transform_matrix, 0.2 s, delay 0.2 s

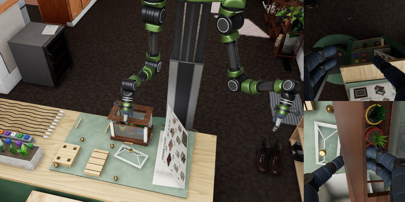R 475 -290 1051, 0 0 -100, -100 0 0, 31, tips 0 -23 144, 12 24 147, -12 24 147. L 435 559 1174, 0 0 -100, 97 -24 0, 59, tips 0 39 145, 12 -38 147, -12 -38 147. Base. Camera 1560 82 2301, -71 -15 -69, -21 98 1
right matrix: -0.003 -1.000 -0.002 0.475 -1.000 0.003 0.004 -0.290 -0.004 0.002 -1.000 1.051; gripper: 0.031; thumb: 0.000 -0.023 0.144; index: 0.012 0.024 0.147; middle: -0.012 0.024 0.147
left matrix: 0.241 0.970 0.001 0.435 0.970 -0.241 0.001 0.559 0.001 0.001 -1.000 1.174; gripper: 0.059; thumb: 0.000 0.039 0.145; index: 0.012 -0.038 0.147; middle: -0.012 -0.038 0.147
base: 0.000 0.000 0.000

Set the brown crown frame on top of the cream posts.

right matrix: -0.003 -0.998 -0.057 0.475 -1.000 0.003 -0.001 -0.290 0.001 0.057 -0.998 1.046; gripper: 0.016; thumb: 0.000 0.001 0.134; index: 0.012 -0.001 0.137; middle: -0.012 0.001 0.138
left matrix: 0.241 0.971 0.001 0.435 0.971 -0.241 0.001 0.559 0.001 0.001 -1.000 1.174; gripper: 0.060; thumb: 0.000 0.038 0.145; index: 0.012 -0.037 0.147
